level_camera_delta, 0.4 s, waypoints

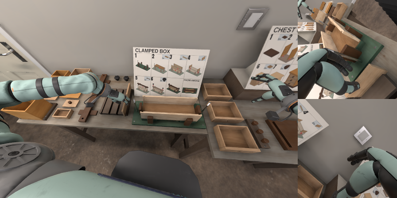R 444 333 280, 4 82 58, 6 -58 82, 81, tips 13 -10 103, 18 89 104, 3 90 105. L -154 454 300, 2 98 20, -100 0 7, 24, tips 13 -22 105, 18 -58 105, 4 -58 105. Base. Head 12 48. Camera 551, -2 81 58, 100 2 0

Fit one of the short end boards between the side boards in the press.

R500500500t500500500i500500500m500500500 L502534508501499500484t500491500i500508500m500508500 B500500500
